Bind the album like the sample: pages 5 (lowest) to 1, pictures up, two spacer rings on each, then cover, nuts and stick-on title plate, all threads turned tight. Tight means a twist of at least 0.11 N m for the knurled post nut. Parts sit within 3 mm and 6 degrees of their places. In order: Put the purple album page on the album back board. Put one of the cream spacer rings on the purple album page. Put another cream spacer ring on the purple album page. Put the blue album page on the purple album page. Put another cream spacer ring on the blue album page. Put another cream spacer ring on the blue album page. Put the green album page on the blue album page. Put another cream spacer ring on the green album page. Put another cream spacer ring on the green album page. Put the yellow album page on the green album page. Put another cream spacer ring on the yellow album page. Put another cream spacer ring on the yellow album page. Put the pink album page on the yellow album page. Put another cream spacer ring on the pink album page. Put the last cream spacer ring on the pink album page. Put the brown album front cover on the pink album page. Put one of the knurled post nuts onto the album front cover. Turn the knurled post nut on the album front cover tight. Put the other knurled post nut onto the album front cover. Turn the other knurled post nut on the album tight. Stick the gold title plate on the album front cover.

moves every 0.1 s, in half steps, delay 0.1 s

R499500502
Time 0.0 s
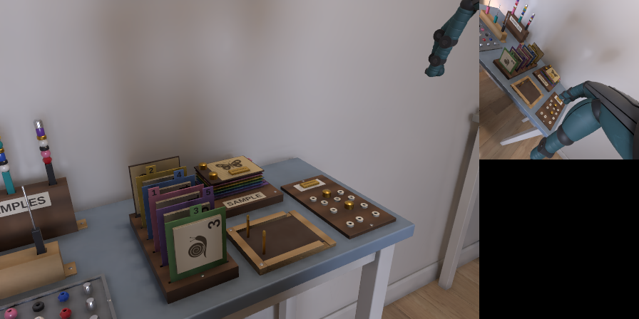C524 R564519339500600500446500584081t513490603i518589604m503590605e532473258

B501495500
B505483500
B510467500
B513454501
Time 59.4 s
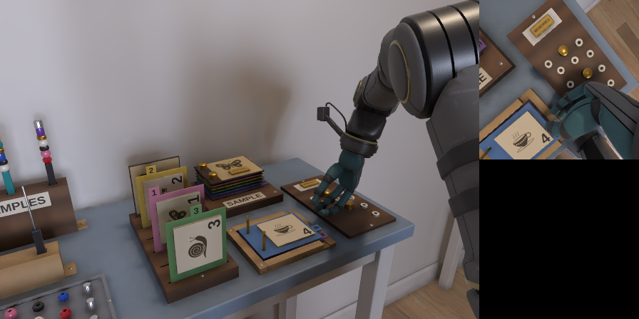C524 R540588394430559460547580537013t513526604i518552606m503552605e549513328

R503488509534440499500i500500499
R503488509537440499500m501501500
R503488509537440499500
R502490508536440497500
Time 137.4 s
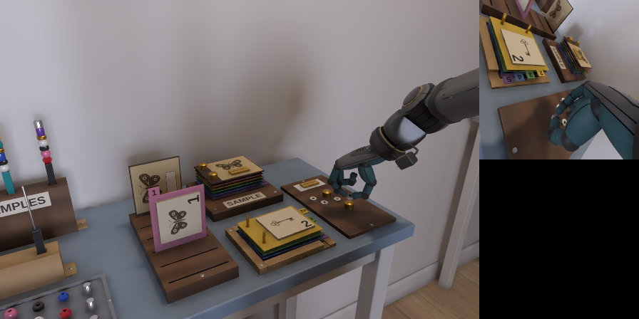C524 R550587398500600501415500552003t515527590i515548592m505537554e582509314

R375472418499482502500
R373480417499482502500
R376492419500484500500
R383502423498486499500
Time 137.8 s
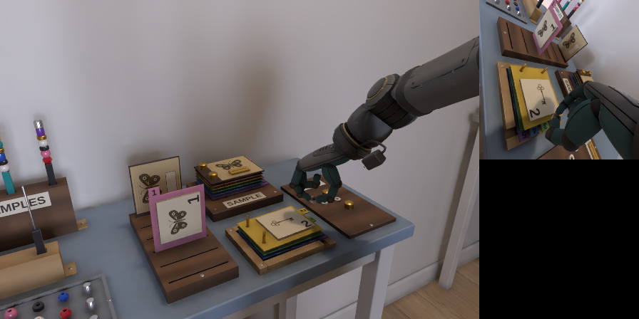C524 R529582384500600501410500543003t515527590i515548592m505537554e572503306

R403512437497490501500
R424518451499494502500
R454518469
R477512484
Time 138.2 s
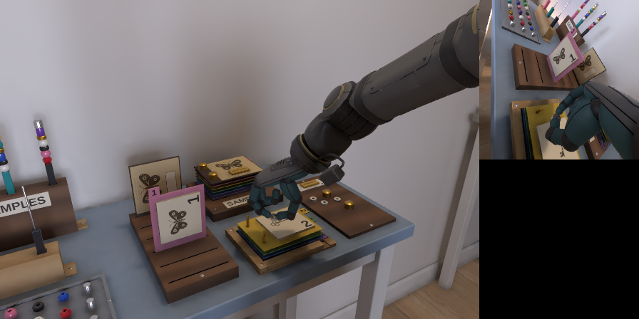C524 R514584373500600500407500538003t515527590i515548592m505537554e567501303

hold
hold
hold
hold
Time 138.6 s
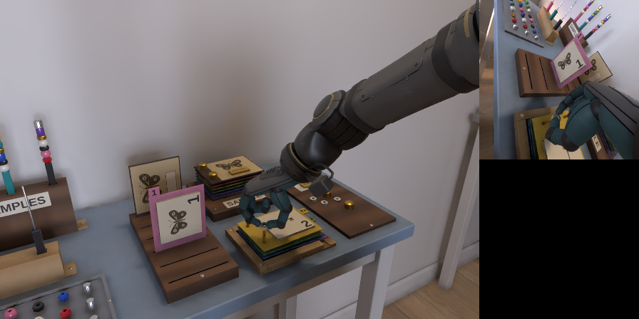C524 R512586372500600500407500538003t515527590i515548592m505537554e567501303

hold
hold
R501500503
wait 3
R500504500
R499508497
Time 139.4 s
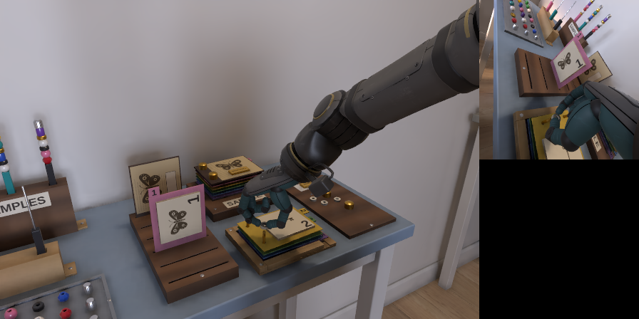C524 R512586372500600500407500538003t515527590i515548592m505537554e567501303

R499512497
R499514497
R500516500
R500518500
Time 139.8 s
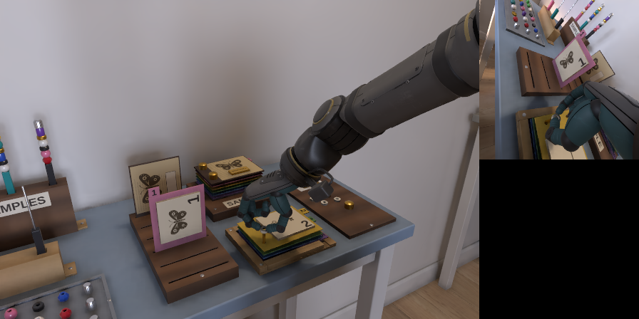C524 R512588372500600500407500538003t515527590i515548592m505537554e568501304

R499522502
R499526502t501503499
R500522500t500501500i500499500
Rt500499500i500501500
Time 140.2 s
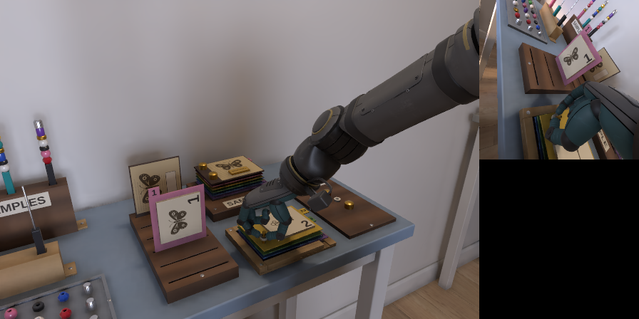C524 R512592372500600500407500538004t515527591i515548592m505537554e570503307

Rt500499500i500502500
Rt500497500i500503500
Rt499496500i499506500m500499503
Rt500498500m500500505
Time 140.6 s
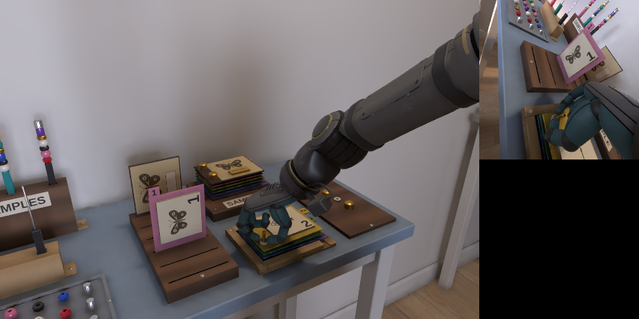C524 R512592372500600500407500538007t515524591i515551592m505537555e570503307

Rm500499506
Rm500500505
hold
hold
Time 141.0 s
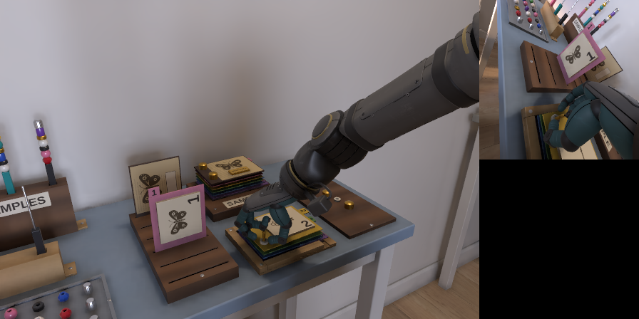C524 R512592372500600500407500538009t515524591i514555592m505536561e570503307

R501478503t500498500i500502500m500500501
R502462504
R515456517500498500500
R533468534500494500500
R561486563500488500500
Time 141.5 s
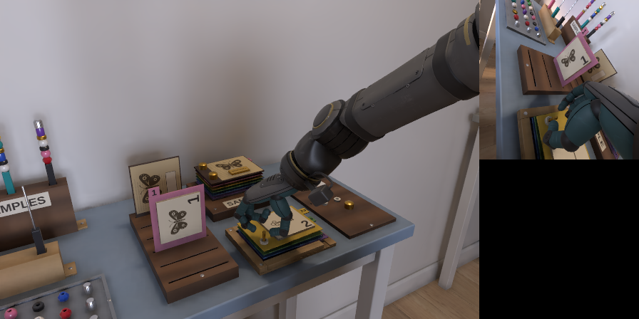C524 R513587373500600501407500537012t515522591i514557592m505536562e569502305

R583500585500482500500
R600510601500480500500
R608516609498480499500
R610518613498480499500
